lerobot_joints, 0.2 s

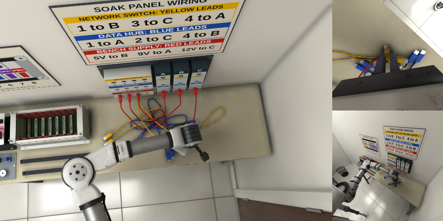R joints -17 96 98 108 87 81 50, 630 -284 18, 1 0 -100, -65 76 -1, 12. Torso joints 604. Base. Camera 491 -165 1189, 24 -6 -97, -25 -97 0
{"j1.pos": -17.1, "j2.pos": 95.6, "j3.pos": 97.7, "j4.pos": 107.7, "j5.pos": 87.3, "j6.pos": 80.9, "j7.pos": 49.5, "grip.pos": 11, "t1.pos": 604.1, "forward.pos": 0.0, "left.pos": 0.0, "turn_left.pos": 0.0}

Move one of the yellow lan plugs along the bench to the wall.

{"j1.pos": -17.0, "j2.pos": 95.3, "j3.pos": 98.0, "j4.pos": 107.5, "j5.pos": 87.1, "j6.pos": 81.0, "j7.pos": 49.7, "grip.pos": 0, "t1.pos": 603.9, "forward.pos": -0.2, "left.pos": 0.1, "turn_left.pos": 0.0}
